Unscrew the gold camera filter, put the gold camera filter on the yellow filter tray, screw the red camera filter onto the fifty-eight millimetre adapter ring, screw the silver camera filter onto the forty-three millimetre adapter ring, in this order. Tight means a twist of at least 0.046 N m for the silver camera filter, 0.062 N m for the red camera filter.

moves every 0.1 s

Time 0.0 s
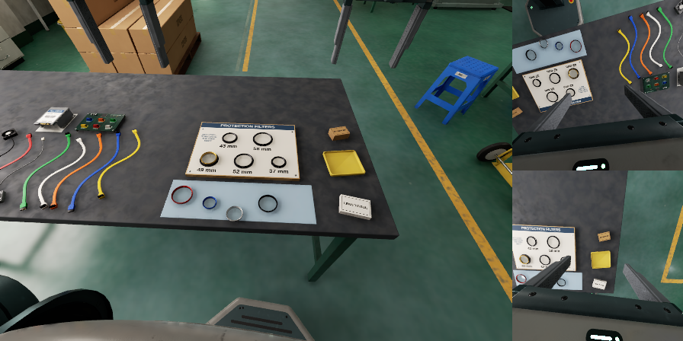C551 R567563382500600500599500484128e609509309 L432560377500600500401500516128e375507315

R501499498 L501499499
R502499499 L501500498500503500500
R505499499500501500500 L502501498500508500500
R514499500500502500500 L506507497500522500500
R527500501500504500500 L511514495500539500460
R542500503500505500500 L516524493500555500460e502515510
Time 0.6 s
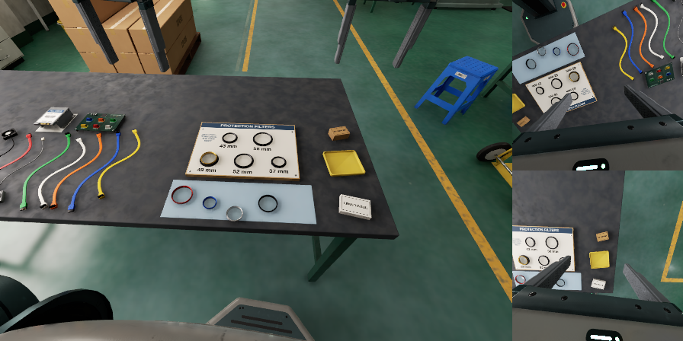C551 R569563383500600500598500483128e610509308 L432561377500600500404500529127e375509316

R556500505500507500500 L521532491500565500460e502519512
R565499506500507500500 L524537490500570500479e503520513
R570499506500507500500 L526540490500572500500e504523515
R568499506501507500500 L526541490501573500500e505523515
R565499506501507500500 L526542489500573499500e506524515
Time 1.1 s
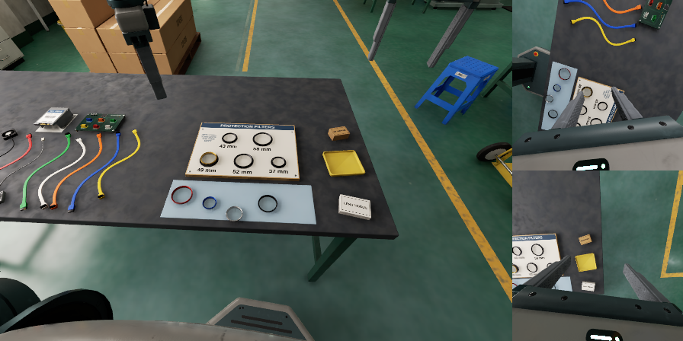C551 R594563385500600499596500473128e618512305 L441576373499600500471500596067e375516321

R555499505501507499500 L526542489500573499500e507524515
R545499503500506499500 L525542489500573499500e509525516
R531499502500505499500 L525542490500573500500e511525517
R519499500 L524542490500574500500e511524516
R510499500 L524543490500574500500e511526516
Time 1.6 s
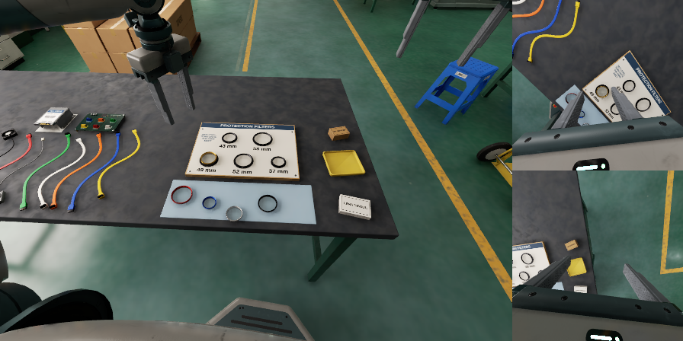C551 R610563387500600500594500466128e620513304 L451593370499600500564501576067e378525326

L523543490500574499500e511526515
R501499499500501500500 L523544490500573499500e512527515
L521544491500573499500e512528514
L519544492500573499500e513525513
L517541493500573499500
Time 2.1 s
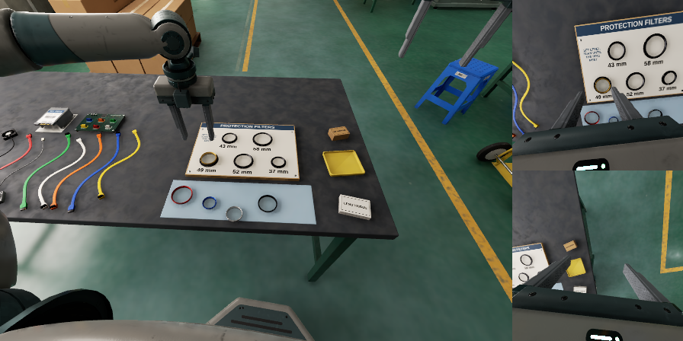C551 R612563387500600500594500465128e620513304 L460610366500600500599500487067e383535332

R500499498 L513536494500570499500
L508529495500564499500
R500499498 L505520497501551499500
L502512498501535500500
L501506499501520500500e503502502
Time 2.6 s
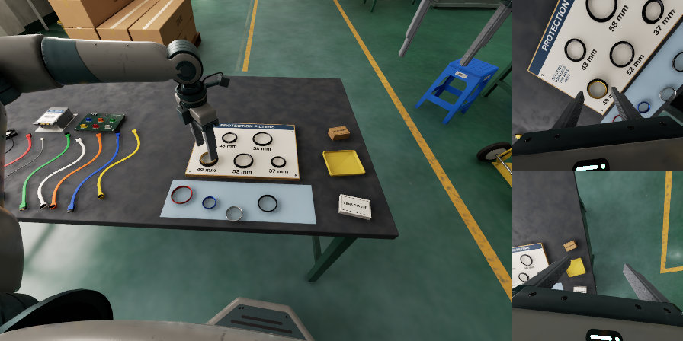C551 R612563387500600500594500465128e620513303 L463622365500600500560500420067e385542334

hold
hold
hold
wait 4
R499498497 L500499498
hold
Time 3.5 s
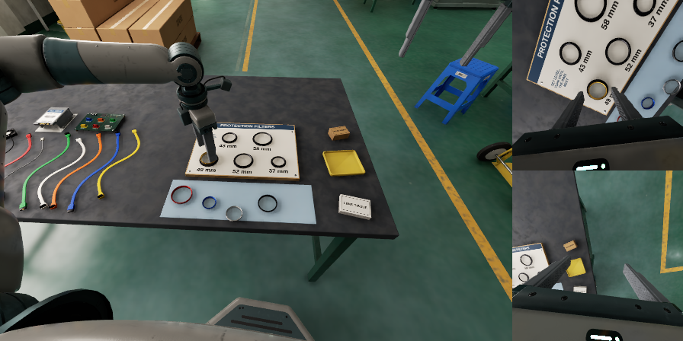C551 R611563387500600500594500465128e620513304 L463622365500600500553500415067e385542334

hold
hold
hold
L499500499500501500493
L499502499
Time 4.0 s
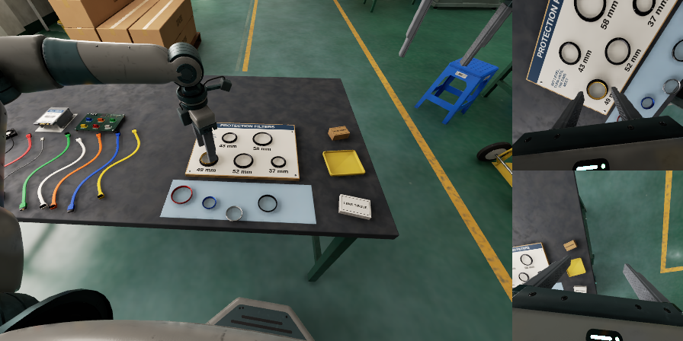C551 R611563386500600500594500465128e620513303 L463622365500600500553500415059e385542334

L499507499500502500500
L499512499500503500500
L499515499500504500500
L499515499500505500500
L499511499
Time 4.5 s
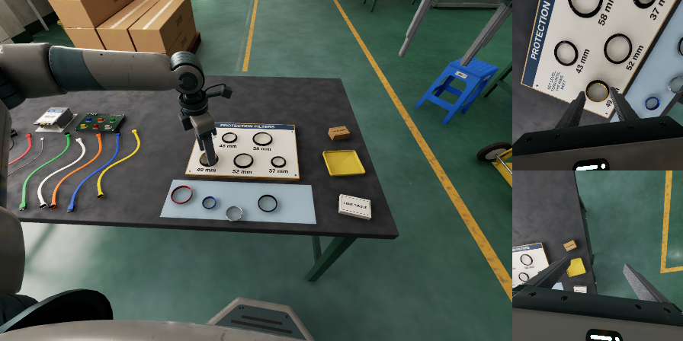C551 R611563386500600500594500465128e620513303 L463627365500600500549500413060e385544334

L499507499
hold
hold
hold
hold
L500499499500500500496
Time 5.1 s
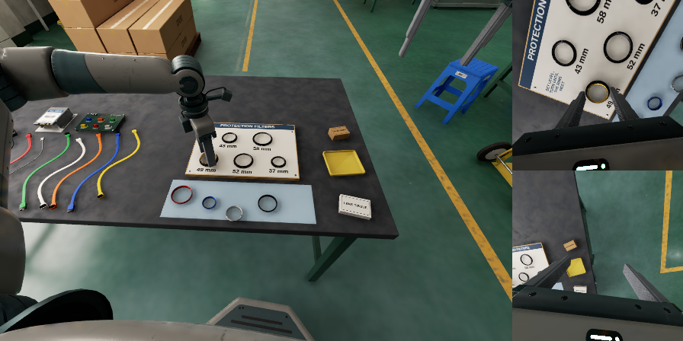C551 R611563386500600500594500465128e620513303 L463629365500600500548500412060e385545334

hold
L500499499500500500496
hold
L500499499500500500496
hold
L500499499500500500496
hold
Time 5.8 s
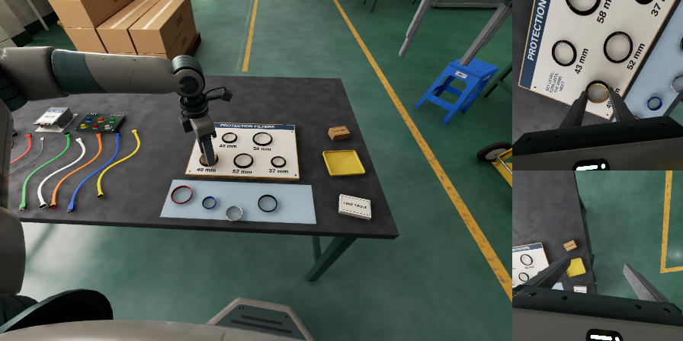C551 R611563386500600500594500465128e620513303 L463629365500600500548500412050e385545334

L500499499500488500500
L500499499500466500500
L500499499500444500500e501501501
L500499499500431500500
L500499499500425500500e502499501
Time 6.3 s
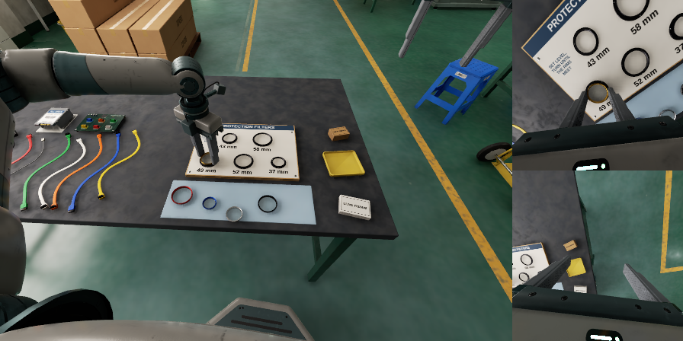C551 R611563386500600500594500465128e620513303 L463629365500600500587500451050e385546334

L500499499500424500500
L500499499500423500500
L500499499500423500500e501502501
L500499499500423500500
L499499499500423500500e502498501
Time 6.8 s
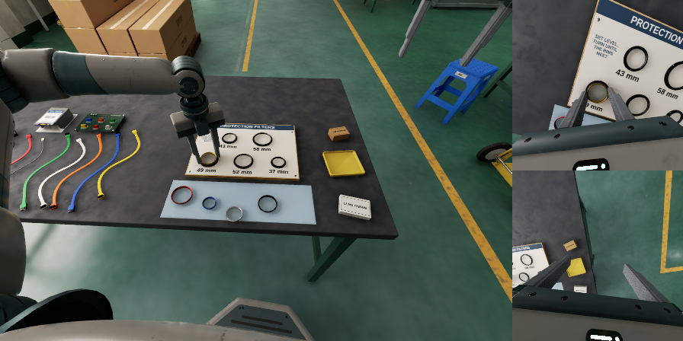C551 R611563386500600500594500465128e620513303 L463629365500600500586500551050e385546334

L499499499500423500500
L499499499500423500500
L499499499500423501500
L499499499500423501500e503500502
L499499499500423501500
